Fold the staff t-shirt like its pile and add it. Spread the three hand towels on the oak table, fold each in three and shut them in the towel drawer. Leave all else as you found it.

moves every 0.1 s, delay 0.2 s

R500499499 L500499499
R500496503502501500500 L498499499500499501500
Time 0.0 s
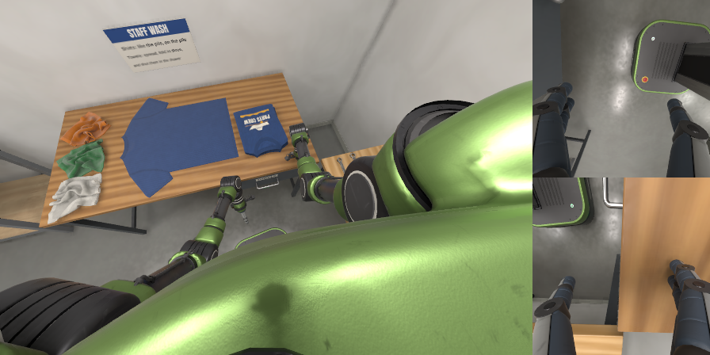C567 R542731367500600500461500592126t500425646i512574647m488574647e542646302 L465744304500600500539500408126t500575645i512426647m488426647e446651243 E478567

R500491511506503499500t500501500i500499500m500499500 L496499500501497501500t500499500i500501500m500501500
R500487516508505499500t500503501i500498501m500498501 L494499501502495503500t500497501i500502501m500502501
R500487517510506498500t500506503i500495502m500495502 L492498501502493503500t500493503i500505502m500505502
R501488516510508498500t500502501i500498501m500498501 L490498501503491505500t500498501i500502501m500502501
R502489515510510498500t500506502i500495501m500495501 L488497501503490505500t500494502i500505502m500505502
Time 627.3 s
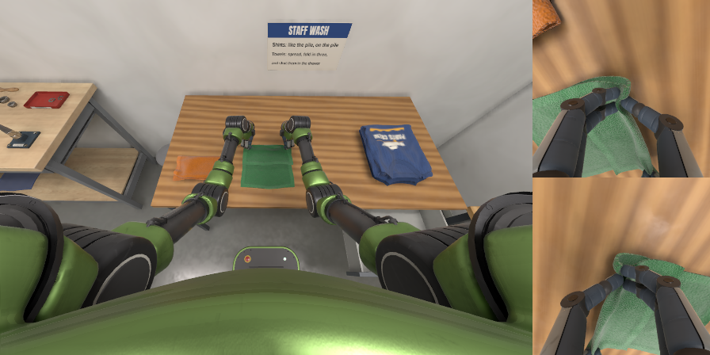C563 R525697400500600500543500410000t500494641i512508644m488508645e546637299 L473697400500600501542500591001t500508643i512491645m488490645e452637298 E500563

R500494497501500500500 L500494497501500500500
R500491495 L500491495
R500489494502499500500 L500489494502501500500
R500487493502499500500 L500488492502501500500
R500486491502498500500 L500486491502502500500
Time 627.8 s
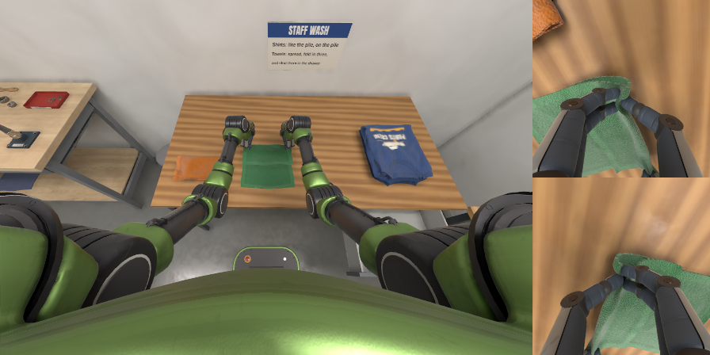C563 R525695400500600501543501410000t500494641i512508644m488508645e546638297 L473695399500600501542499591001t500508643i512491645m488490645e452637297 E500563

R500486489502499500500 L500485489502501500500
R500485487502499500500 L500485487502501500500
R500484484502499500500 L500484484502501500500
R500484481502499500500 L500484481503501500500
R500485478502499500500 L500485478
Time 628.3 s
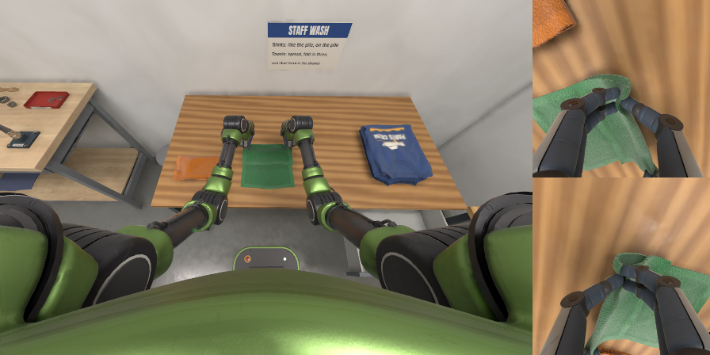C563 R525690396500600504544504410000t500494642i512508644m488508645e546641293 L473689396500600504543496590001t500508643i512491645m488490645e452640292 E500563

R499486476502499500500 L500486476502501500500
R499488475502499500500 L500488475502501500500
R500490475502499500500 L500490475502502500500
R500492474502499500500 L499492474502501500500
R500493473502499499500 L499493474502501500500
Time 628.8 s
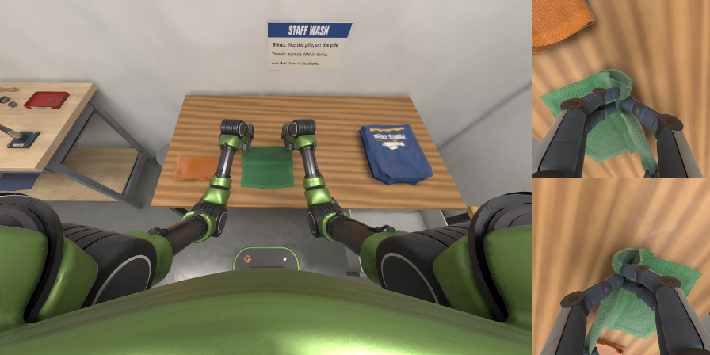C563 R525684387500600507546507411000t500494642i512508644m488508645e547645285 L474684387500600508545493589001t500508643i512491645m488491645e451645284 E500563

R500494473502499499500 L500494473502501500500
R500495473502499500500 L500496473
R500498473502499500500 L500498473502501500500
R500501473 L500500473
R500503473501499500500 L500503473502501500500
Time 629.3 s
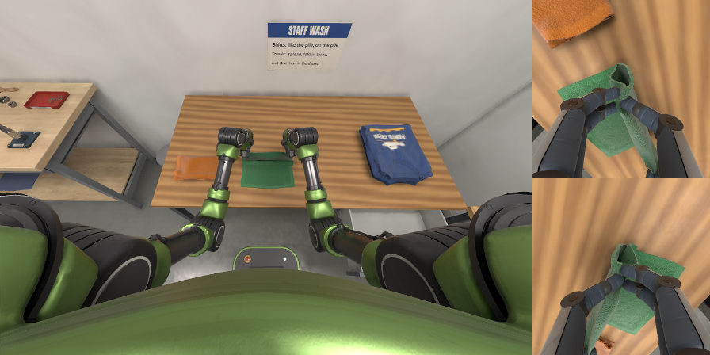C563 R525681377500599511547509412000t500494642i512508644m488508645e549649274 L474682376500599511546491588001t500508643i512491645m488491645e449649274 E500563

R499505473502499500500 L500505473
R499507474502499500500 L499508474502501501500
R500509474502499500500 L499509474
R500510475502499500500 L500510475502501500500
R500511476 L500511476502501500500
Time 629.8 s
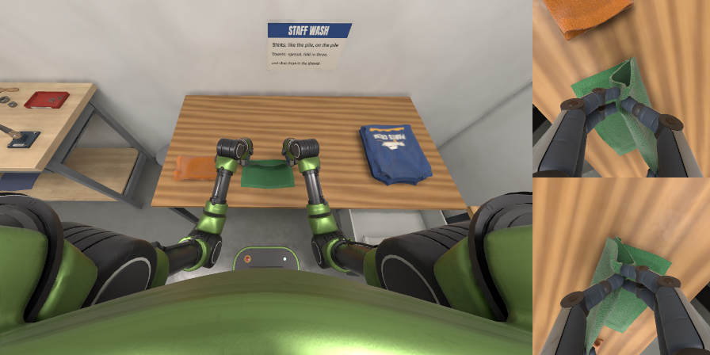C563 R525683366500599513548512413000t500494642i512508644m488508645e551652263 L474684366500599513547488587001t500508643i512491645m488491645e448652263 E500563

R500513477502499500500 L500513477502502500500
R500514477502499500500 L500515477502502500500
R500516478502499500500 L500516478502501500500
R500516479502499499500 L500516480502501500500
R500516482 L500516482
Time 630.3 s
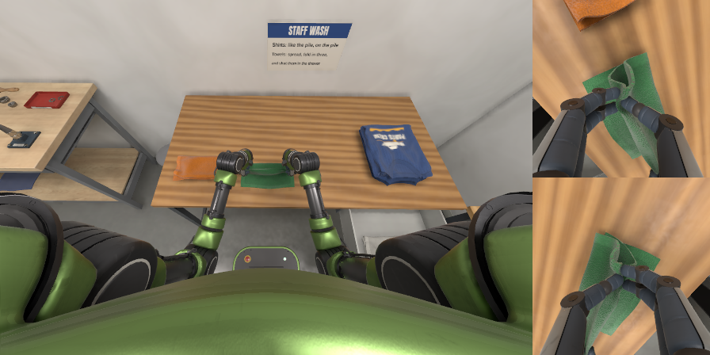C563 R525689357500599516549514414000t500494642i512508644m488508645e553654252 L474689357500599516549486586001t500508643i512491645m488491645e445654251 E500563

R500515484502499500500 L500515484502501500500
R500515487 L500514486
R500514488 L500513488
R500512490501500500500 L500512490501500500500
R500510491 L500511491
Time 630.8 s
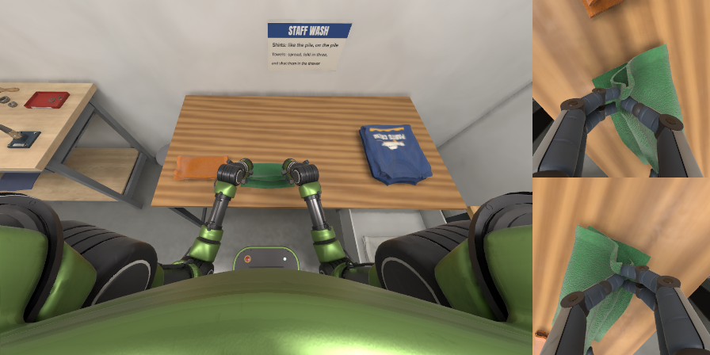C563 R525695351500598518550515415000t500494642i512508644m488508645e555654243 L474695351500598518550484585001t500508643i512491645m488491645e443654243 E500563

R500509493501500500500 L500509493
R500507494 L499507494
L500504496501500500500
hold
hold
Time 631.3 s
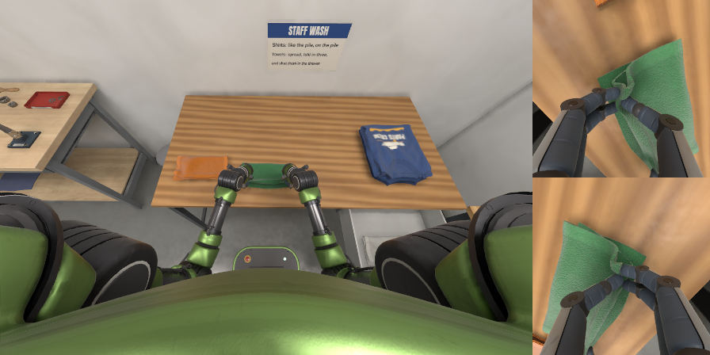C563 R525700348500598519550517415000t500494642i512508644m488508645e556654239 L474700347500598519550484585001t500508643i512491645m488491645e442654239 E500563

hold
R500501499496500500500 L500501499496500500500
R500503498493500500500 L500502498492500500500
R500504498490500500500 L500504498489500500500
R500504498489499500500t500514493i500487495m500487494 L500504498489501500500t500483491i500514494m500514494
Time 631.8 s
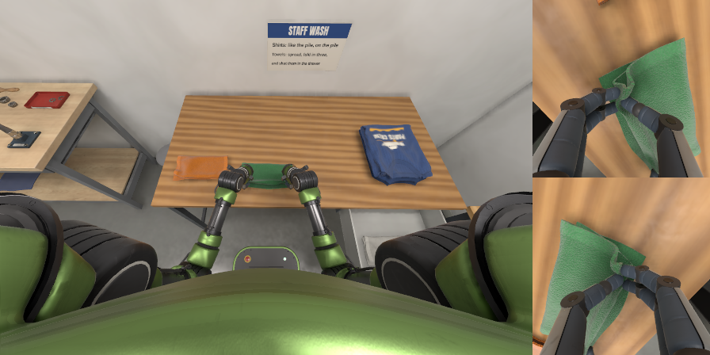C563 R525700347500599517550515415000t500494642i512508644m488508645e556654239 L474700347500598518550485585001t500508643i512491645m488491645e442654239 E500563

R500502498492499500500t500511495i500490496m500490495 L500503497492501500500t500484492i500513495m500513495
Rt500510496i500491496m500491496 Lt500485493i500512495m500512495
Rt500506498i500494498m500494498 Lt500490496i500509497m500508497
R501499497t500496501i500502500m500502500 L499499498t500501500i500499500m500499500
R501499497t500489503i500508501m500508501 L499499498t500508502i500494501m500494501
